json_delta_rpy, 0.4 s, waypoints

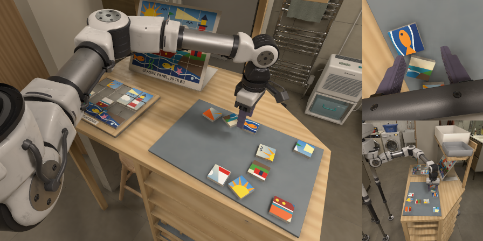R 759 -185 60, 0 0 -100, -99 11 0, 54. Base. Camera 222 -266 539, 62 36 -69, 50 -87 -1

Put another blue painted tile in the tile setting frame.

{"arm": {"position": {"x": 7.8, "y": -163.4, "z": -7.2}, "rotation": {"roll": -0.1, "pitch": -0.1, "yaw": -1.1}}}
